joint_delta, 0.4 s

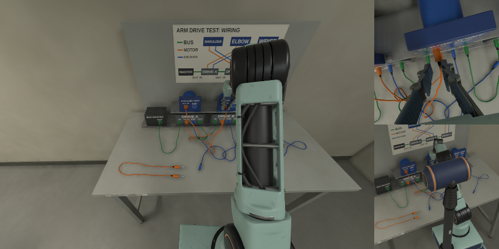R joints -8 36 -24 79 23 51 -26, 679 -67 202, 31 2 -95, 8 -100 1, 22. Torso joints 320. Base. Camera 4 138 663, 74 3 -67, 4 -100 0

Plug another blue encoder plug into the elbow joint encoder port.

R447385539637405510347500 B500500500
